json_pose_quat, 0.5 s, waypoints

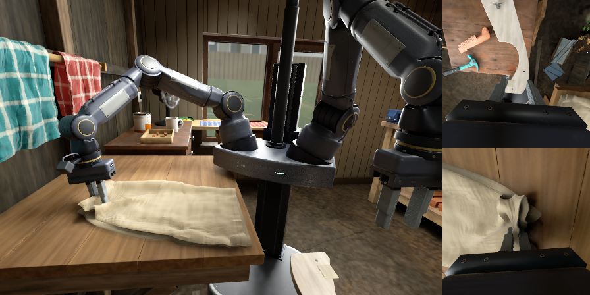R 536 -392 817, -7 12 -99, 52 -84 -14, 11. L 467 302 949, 0 0 -100, 52 -85 0, 44. Base. Camera 877 153 1156, -87 -40 -28, -43 90 4
{"right": {"position": [0.536, -0.392, 0.817], "rotation": [0.069, -0.960, -0.272, 0.016], "gripper": 0.011}, "left": {"position": [0.467, 0.302, 0.949], "rotation": [0.000, -0.963, -0.271, 0.001], "gripper": 0.044}, "base": [0.000, 0.000, 0.000]}

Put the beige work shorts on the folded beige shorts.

{"right": {"position": [0.467, -0.281, 0.960], "rotation": [-0.018, -0.963, -0.270, -0.002], "gripper": 0.006}}
